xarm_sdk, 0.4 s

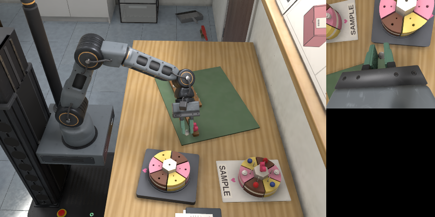R 524 -129 110, 11 -69 -72, -99 -13 -2, 18. Base. Camera 467 -886 1002, -3 70 -72, 100 4 0
arm.set_servo_cartesian([524.1, -128.6, 109.8, -178.3, -44.1, -83.6])
arm.set_gripper_position(163)
base.move(0.0, 0.0, 0.0)

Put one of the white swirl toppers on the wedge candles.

arm.set_servo_cartesian([519.8, -250.6, 104.3, -179.6, -44.9, -91.8])
arm.set_gripper_position(148)
base.move(0.1, 0.0, 0.0)
